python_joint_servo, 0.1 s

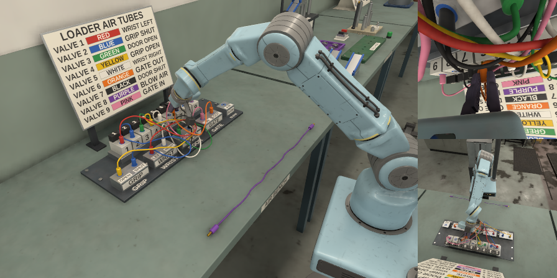R joints -17 42 -25 87 4 19 10, 744 -20 953, 59 -20 -78, 32 95 0, 12. Torso joints 469. Base. Camera 160 735 1472, 42 -71 -57, -87 -49 -3
arm.servo_j([-0.304, 0.735, -0.437, 1.524, 0.070, 0.338, 0.173])
arm.gripper.move(0.012)
torso.move(0.469)
base.move(0.000, 0.000, 0.000)

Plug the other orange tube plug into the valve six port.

arm.servo_j([-0.294, 0.760, -0.434, 1.473, 0.065, 0.368, 0.168])
arm.gripper.move(0.000)
